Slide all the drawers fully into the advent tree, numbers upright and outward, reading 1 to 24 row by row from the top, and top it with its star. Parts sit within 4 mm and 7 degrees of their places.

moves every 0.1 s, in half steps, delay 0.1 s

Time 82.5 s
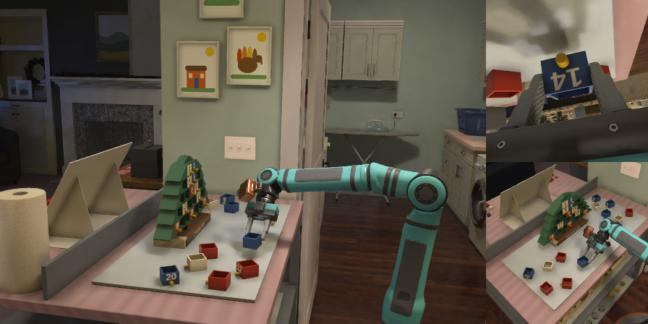C511 R511641640470571436590499457050

R404458597503596501500
R403458598503596501500
R403458600502596503500
R402458600503596503500
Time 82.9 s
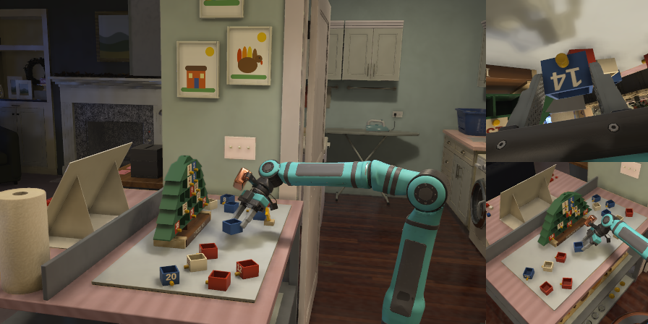C511 R493634658440572465550499413050

R404460596503592503500
R406460590503586502500
R416466576501572503500
R428474559501556503500
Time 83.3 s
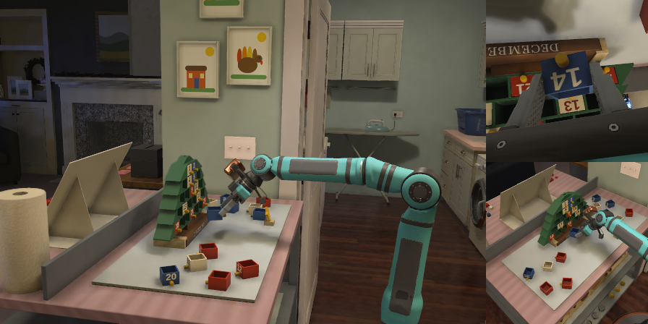C511 R477628674431572499501500400050

R449484538502536502500
R467490522
hold
hold
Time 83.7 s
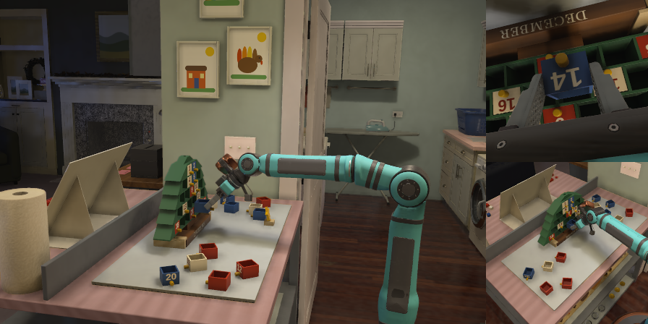C511 R469625681431571514480500402050

hold
hold
R490498502500502500500
R478498503
R472498505
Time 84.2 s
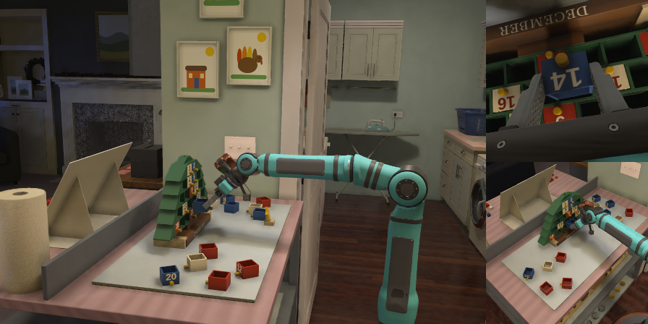C511 R468625681431571515480500402050

R474498505
R480496505
R480496503
R472498505
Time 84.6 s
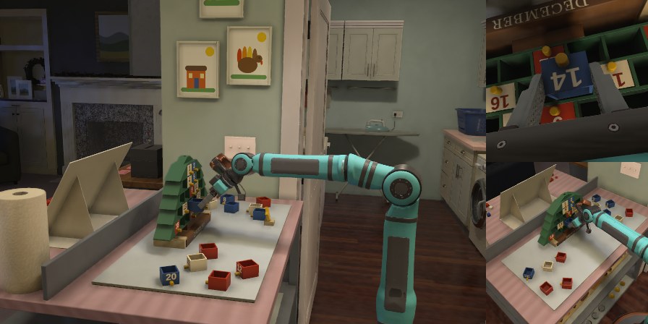C511 R463625682431571515479500402050

R464498507
R460498509
R466496507
R478498503
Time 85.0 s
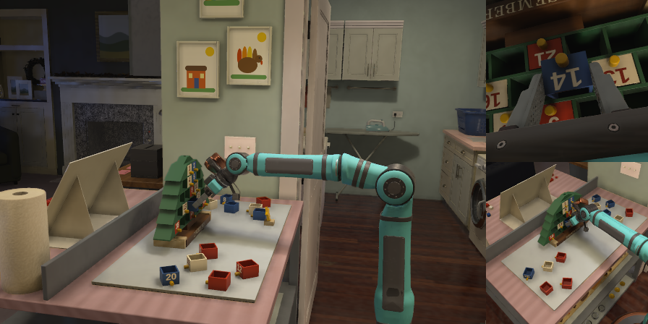C511 R457625684432571515479500402050

hold
hold
hold
R502498500500500500510
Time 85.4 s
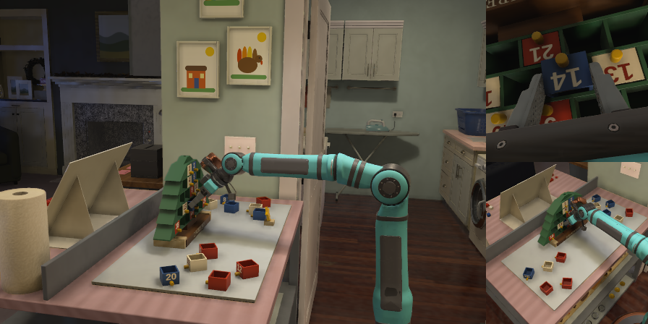C511 R455625684431571515479500402050

R504498498500500500508
R518498497
R532500493
R536498491
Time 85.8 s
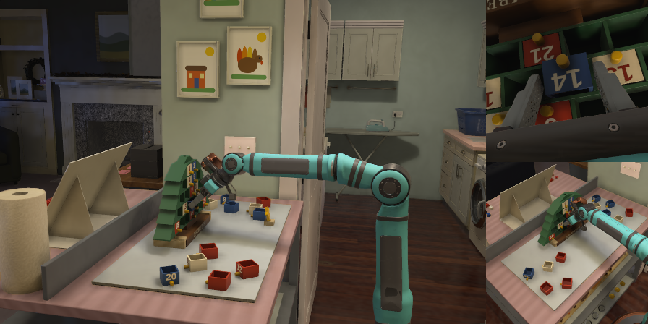C511 R457626684431571515479500402058

R528498493
hold
R506498498500500500463
R500498500
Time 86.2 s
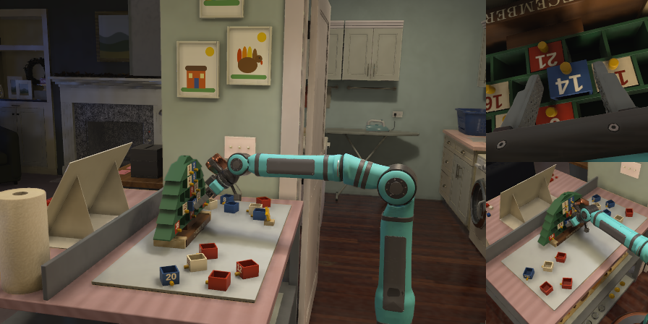C511 R460626683431571515479500402058

R496496502
R486498504
R476498505
R472498505
R474498505
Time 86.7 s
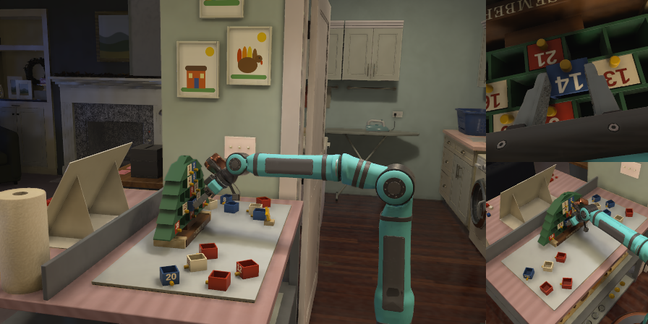C511 R458626683431571515479500402029

R482498503
R488496502
hold
hold
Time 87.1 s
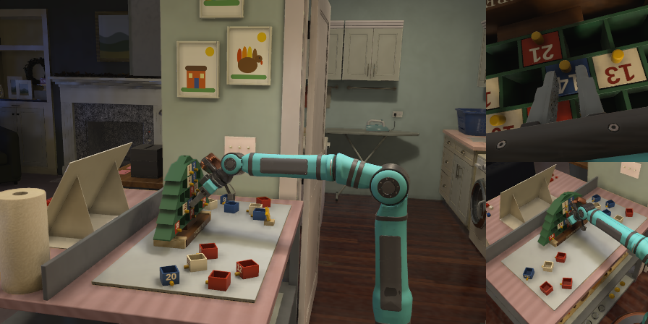C511 R454626684431571515479500402021

hold
hold
R512498498500496500500
R524498499500492500505
R544500512500482500500
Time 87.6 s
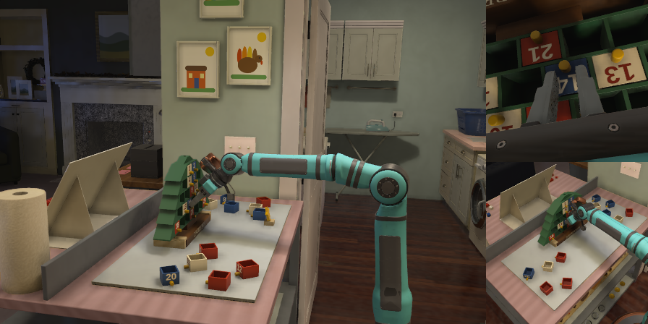C511 R454626684431571514480500402021

R559502527500474500509
R564508557500464498500
R563512582498456496511
R555518605499450496500
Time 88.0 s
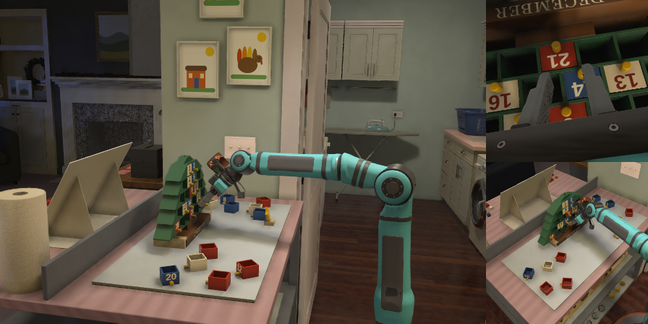C511 R463627689430572503496500400043

R550518617499448496510
R548518623501448498500
R548518624501448498507
R548518626501448498500
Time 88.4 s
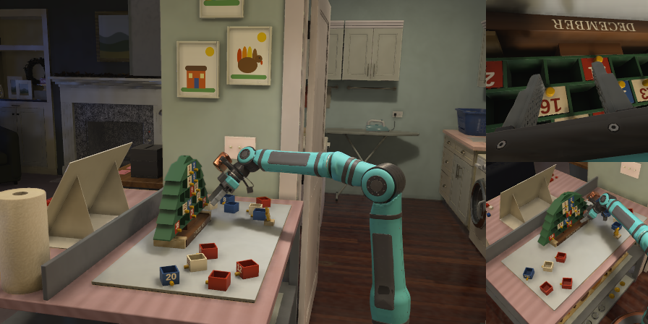C511 R472631712435573480529500404062

R548520625502448497503
R548520628502446497500
R549520632503446497500
R550520635503444497500
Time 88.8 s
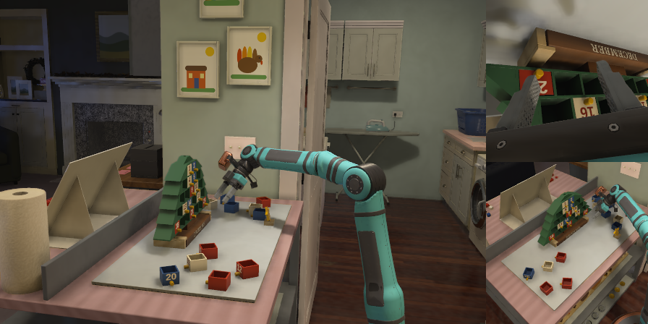C511 R480634733445574462556500417065

R550522637502444496500
R551522636502442496500
R549524632502444496500
R544526619503448496500
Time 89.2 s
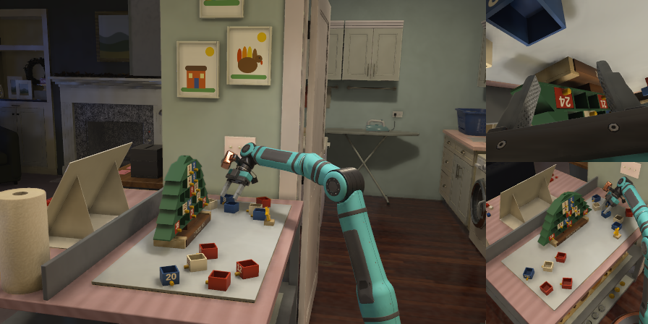C511 R488637754458575449577500437065

R538526599503456497500
R528524569501468497500
R519518543501480498500
R510510520
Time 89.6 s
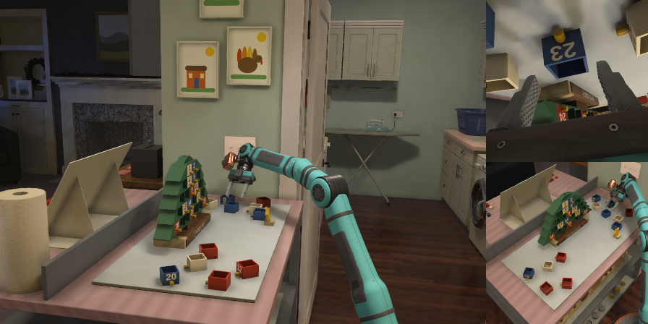C511 R494643771473576441591500458065

hold
hold
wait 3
R499496496
hold
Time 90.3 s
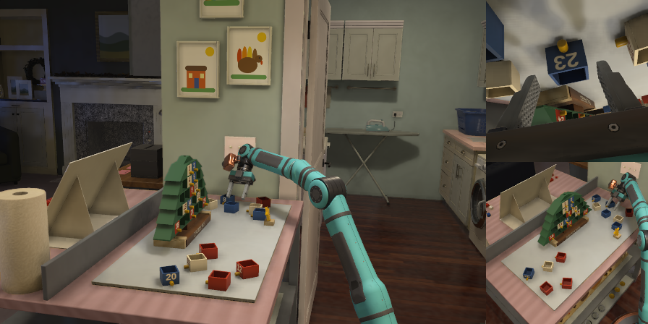C511 R494643772475577441591499459065

hold
R499502492
R498512488
R493524479
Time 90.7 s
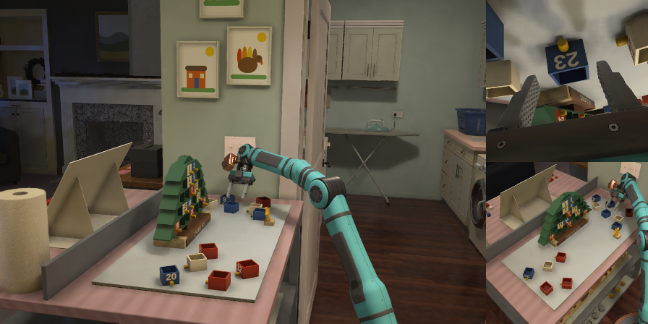C511 R494644772475577441591499459065

R492534473500500502494
R492532473
R495526479
R496514486
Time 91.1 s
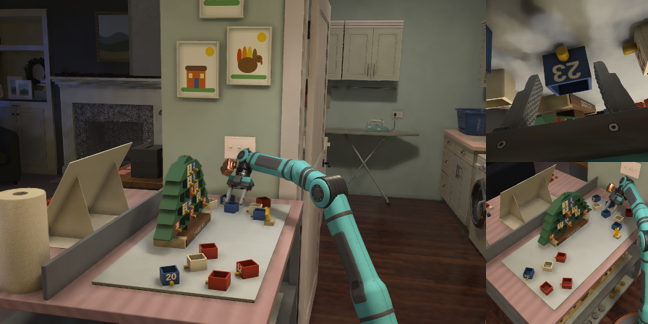C511 R493649768474576441591500459059

hold
hold
hold
R502496498500500500485
hold
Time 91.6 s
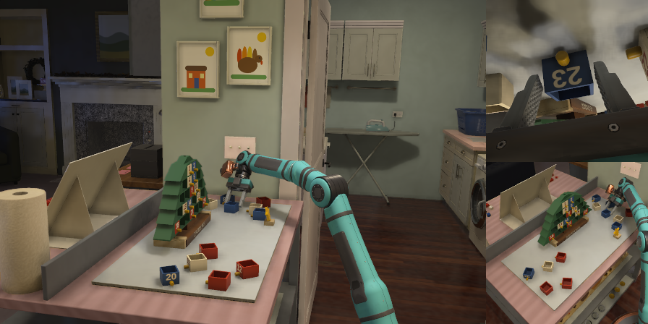C511 R492651767474576441591500459059

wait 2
R502496498502500500493
R502496498502500500504
hold
R502498498500500500500
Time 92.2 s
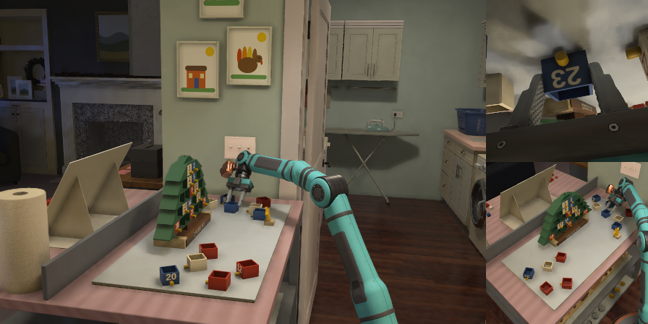C511 R492651767474577442591500459050

hold
hold
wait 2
R501486494500504500500
R499474490500512500500
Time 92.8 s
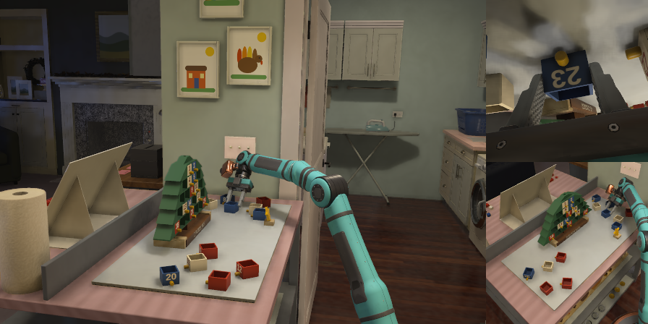C511 R492651767474577441591500459050

R496460476500524500500
R491452459500538500500
R485454434502554500500
R479460412502568501500
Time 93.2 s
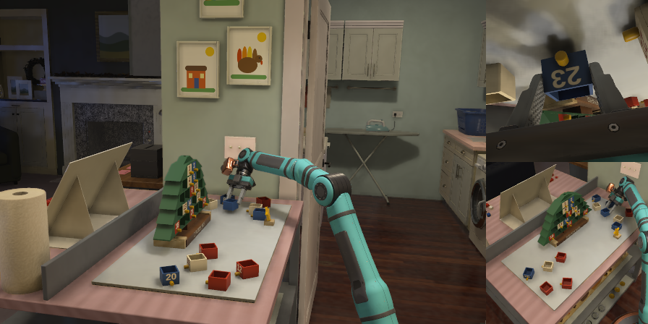C511 R491645763466576445584499446050

R475468396503576501500
R473474389501580502500
R473480390501580502500
R474482388501578502500
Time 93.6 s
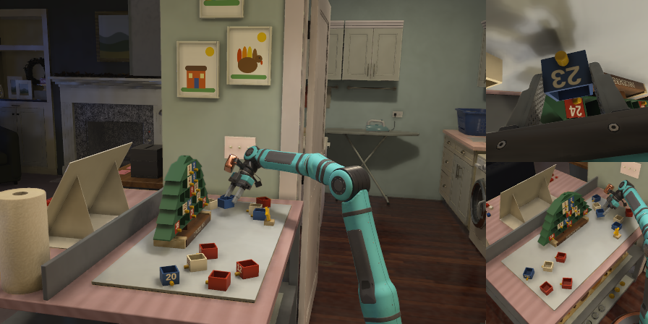C511 R487640747447577465555499416050

R476482392501576501500
R476482393502574501500
R474484400502570501500
R473484406502566501500
